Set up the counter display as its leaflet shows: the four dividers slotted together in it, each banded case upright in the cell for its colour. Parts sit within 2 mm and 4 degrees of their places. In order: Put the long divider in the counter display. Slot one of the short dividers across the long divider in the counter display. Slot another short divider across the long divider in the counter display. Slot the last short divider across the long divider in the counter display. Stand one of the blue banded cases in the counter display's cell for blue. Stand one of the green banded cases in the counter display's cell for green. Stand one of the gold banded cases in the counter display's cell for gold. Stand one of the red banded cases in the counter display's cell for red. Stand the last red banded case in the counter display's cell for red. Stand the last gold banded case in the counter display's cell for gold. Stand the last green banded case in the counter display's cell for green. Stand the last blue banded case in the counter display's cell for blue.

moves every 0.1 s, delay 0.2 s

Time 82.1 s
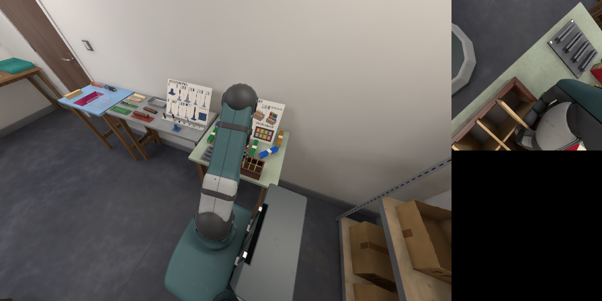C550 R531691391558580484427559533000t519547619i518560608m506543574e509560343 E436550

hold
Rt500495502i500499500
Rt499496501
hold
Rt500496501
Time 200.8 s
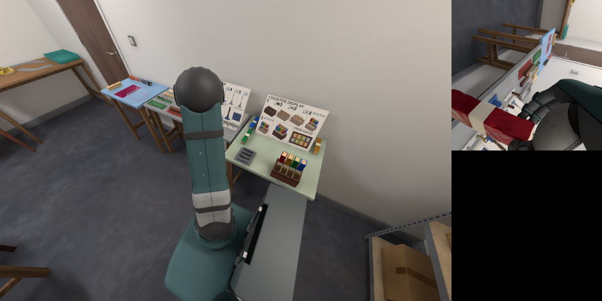C550 R480654409548557567417506555025t515527624i524567625m507567625e486540321 E436550

B449500496
B443500497
B437500497
B433500498
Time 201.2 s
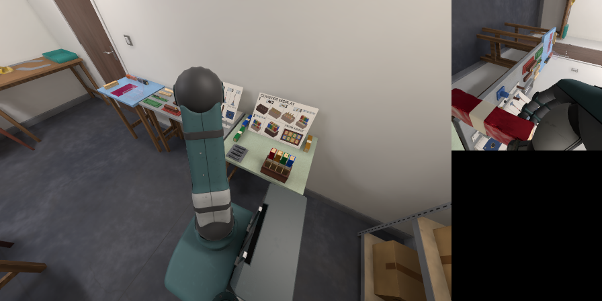C550 R480654409548557567417506555025t516527624i524567625m506567625e488540320 E436550

B430500498
B428501498
B426501498
B426501499
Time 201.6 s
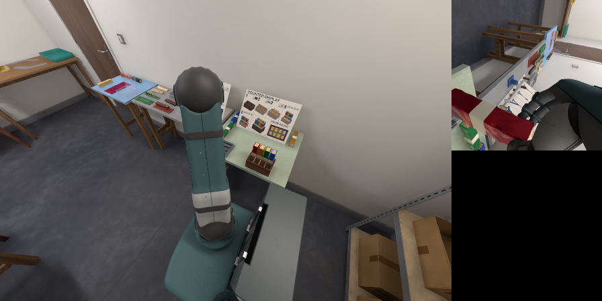C550 R480654409548557567417506555025t516527624i524567625m506567625e489540319 E436550

B426501500
B429501500
B432501501
B437500502
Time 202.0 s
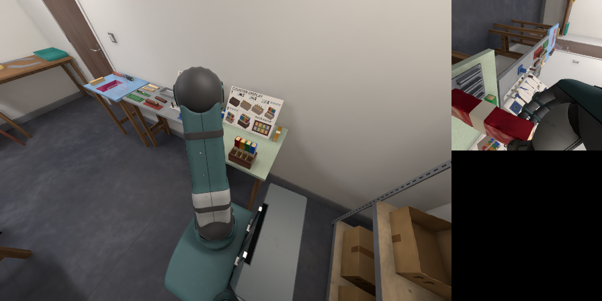C550 R480654409548557567417506555025t516527624i524567625m506567625e485540321 E436550

B441500502
B447500501
Rt500515496m500492497 B454500500
B462500501
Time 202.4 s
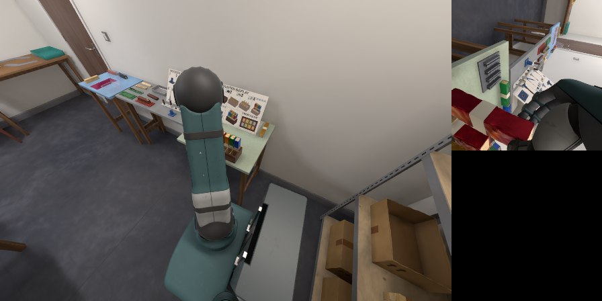C550 R480654409548557567417506555025t516527624i524567625m506567625e485540321 E436550

B470500501
B478500501
B487500500
hold
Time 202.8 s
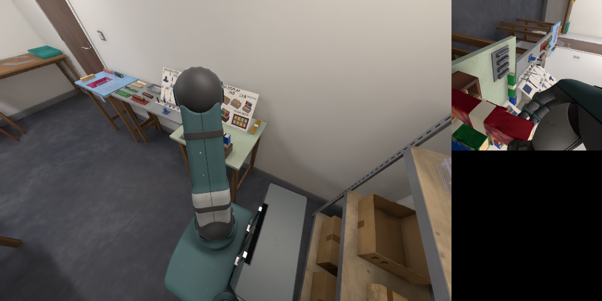C550 R480654409548557567417506555025t516527624i524567625m506567625e485540321 E436550

hold
hold
hold
hold
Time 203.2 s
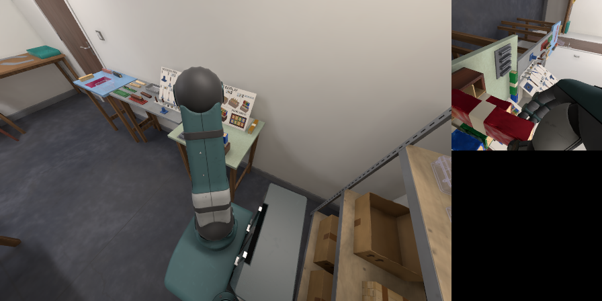C550 R480654409548557567417506555025t516527624i524567625m506567625e486540321 E436550

hold
hold
B495500500
B485500500
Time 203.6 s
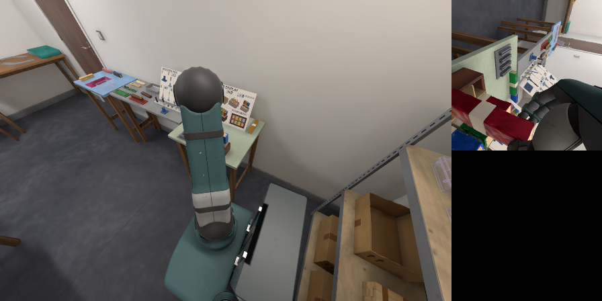C550 R480654409548557567417506555025t516527624i524567625m506567625e485540321 E436550

B478500499
B482500499
hold
hold
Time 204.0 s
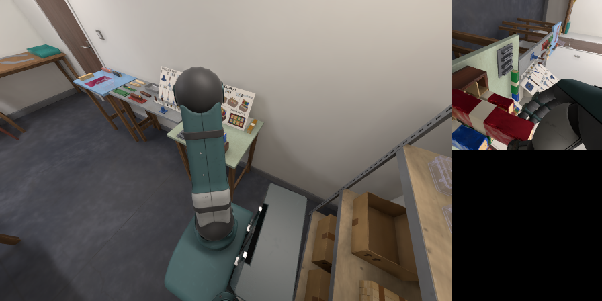C550 R480654409548557567417506555025t516527624i524567625m506567625e485540321 E436550

hold
hold
hold
hold
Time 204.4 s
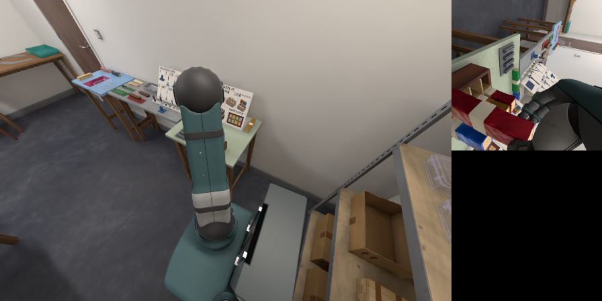C550 R480654409548557567417506555025t516527624i524567625m506567625e486540321 E436550

hold
hold
hold
hold
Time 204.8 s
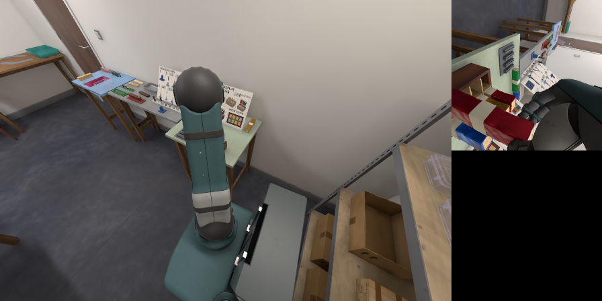C550 R480654409548557567417506555025t516527624i524567625m506567625e486540321 E436550

R500501510500500499500
R502503520499500498500
R507504523499501498500
R511503519500502499500
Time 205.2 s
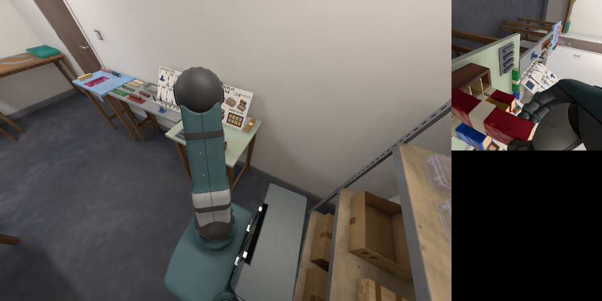C550 R480654411548556567417506555025t516527624i524567625m506567625e485541322 E436550

R509504511501502500500
R505507505
R502506502500501500500
R501503501
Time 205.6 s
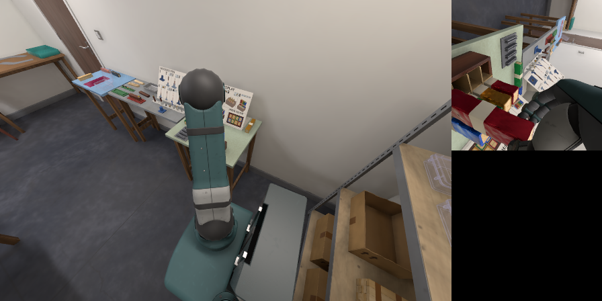C550 R483656418551556566418508557025t516527624i524567625m506567625e486544327 E436550

hold
hold
R500503500
R500506500
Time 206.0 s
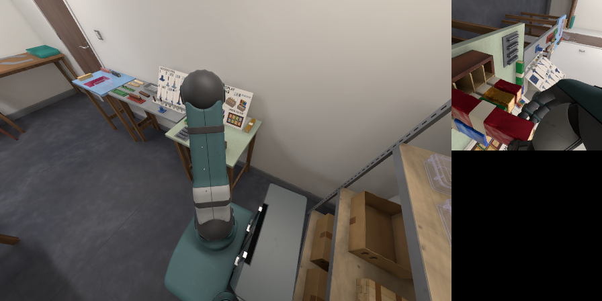C550 R484658419551556565418508557025t516527624i524567625m506567625e486545329 E436550

R500507500
R500507500
R500507500
R500507500
